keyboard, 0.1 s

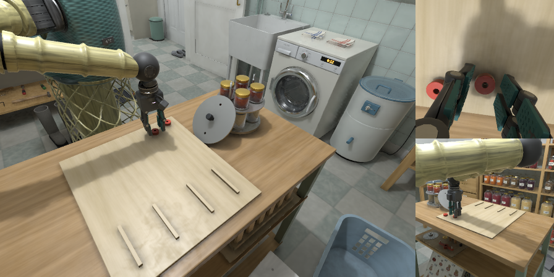R -183 519 667, 0 100 0, -84 0 -54, 40. Base. Camera 565, 2 65 76, 100 -3 0

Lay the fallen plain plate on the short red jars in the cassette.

> d9 r19 s1 i1 l2
